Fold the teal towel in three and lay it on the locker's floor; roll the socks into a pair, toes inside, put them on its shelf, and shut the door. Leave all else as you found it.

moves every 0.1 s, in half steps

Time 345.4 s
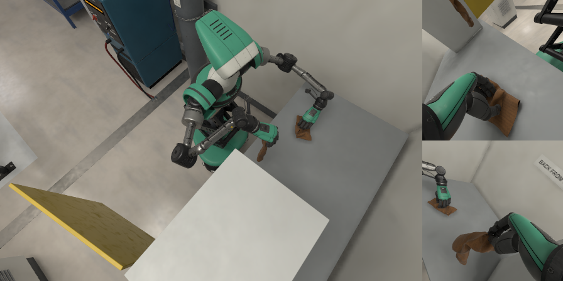C567 R552710343517598498597483484000t516550620i523559627m505554626r487548621l473549609e458720326 L629795407498600499566502575027t515474624i521431626m504433625r488431622l473431609e607755494

Lt501491498i499507499m500503499r500508500l500506500
Lt503474491i499514496m500507497
Lt504464483i499521493m500511496r500505500l500505500
Lt504471485i499518493m500510497r500503500l500503500
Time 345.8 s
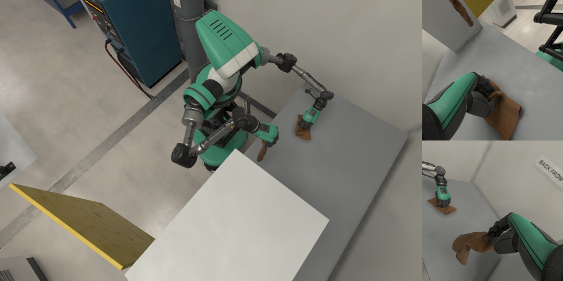C567 R552710343517598498597483484000t516550620i523559627m505554626r487548621l473549609e458720326 L629795407498600499566502575002t516457620i521441623m504439623r488438622l472436609e606755494

Lt504474485i499518493m500509497r500503500l500503500
Lt504472484i499519492r500503500l500503500
L500502500t504471483i500521492m501509497r500503500l500503500
Lt505471483m501509497r500503500l500503500
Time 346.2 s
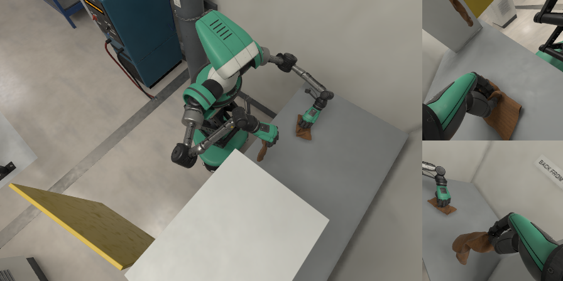C567 R552710343517598497597483484000t516550620i523559627m505554626r487548621l473549609e458720326 L629795407499600499566502575001t517457620i522441624m504442623r488443622l472441609e606755494

Lt505470483i500523491m501510497r500503500l500503500
Lt504469482m500511496r500503500l500503500
L500504500t504468481i497523490
Li499524489m500512495r500502500l500502500
Lt505467480i499525489r500502500
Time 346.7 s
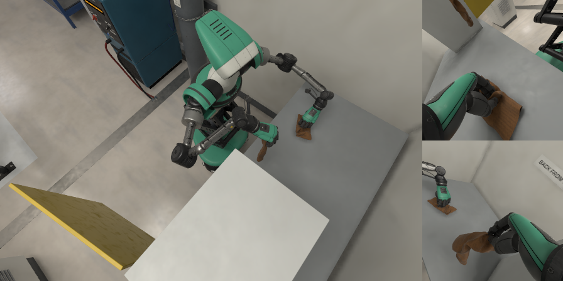C567 R552710343517598497597483484000t516550620i523559627m505554626r487548621l473549609e458720326 L629795407498600499566502575000t516457621i521441625m504443624r488447622l472445609e606755494

Ll500502500
hold
Li498525489m501512495r500501500
Lt504466480
Lt504465479
Lt505465479i499526488m500513494r500501500l500501500
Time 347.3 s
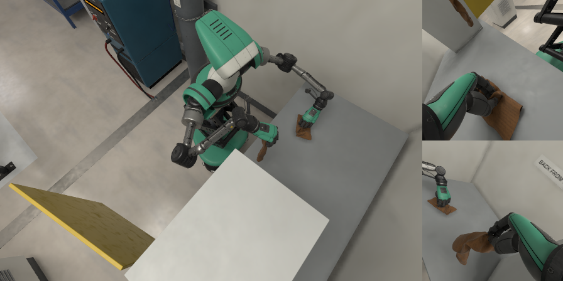C567 R552710343517598497597483484000t516550620i523559627m505554626r487548621l473549609e458720326 L629795407498600499566502575000t516457622i520441625m505443625r488448622l472446609e606755494

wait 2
Lt505464478r500501500
Li499527488
Ll500501500
hold
Li499527487r500501500
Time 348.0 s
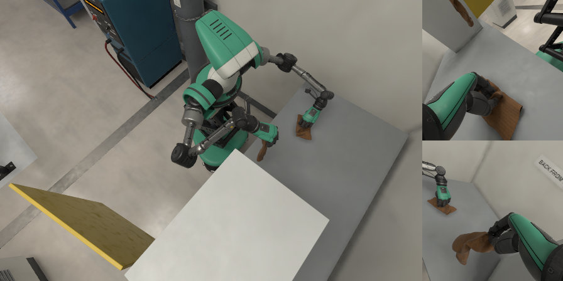C567 R552710343517598497597483484000t516550620i523559627m505554626r487548621l473549609e458720326 L629795407498600499566502575000t516458622i520442626m503444625r488450622l472448609e606755494

Lm502513494
hold
hold
Lt505463477
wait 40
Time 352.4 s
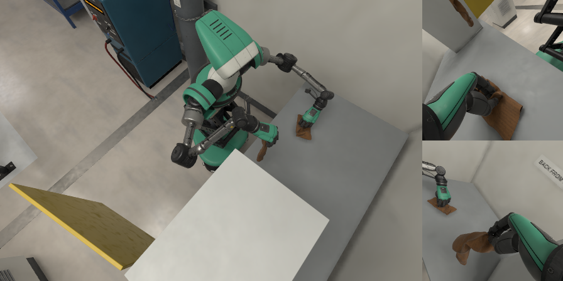C567 R552710343517598497597483484000t516550620i523559627m505554626r487548621l473549609e458720326 L629795407498600499566502575000t516458622i521442626m504444625r487450622l472448609e607755494

L500494496
L497486492
L493470485502500498500
L488454479m500514493l501501500
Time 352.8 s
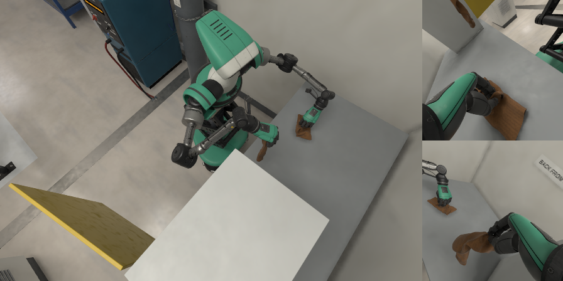C567 R552710343517598498597483484000t516550620i523559627m505554626r487548621l473549609e458720326 L629791405499600500566501575000t516458622i521442626m504444625r487450622l472448609e607754493

L483442469502498498500
L479440460500496498500
L474442448500494498500i499528487
L469446440500492500500
